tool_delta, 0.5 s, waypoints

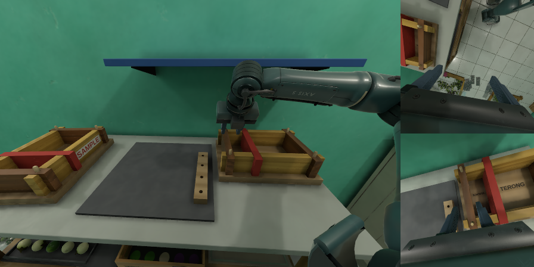R 105 218 433, 2 85 53, 100 0 -5, 40. L -534 85 86, 1 100 0, 6 0 -100, 110. Base. Camera 1240, 0 47 88, 100 0 0

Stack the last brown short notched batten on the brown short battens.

R462500452500500500500 L500500500 B500500500
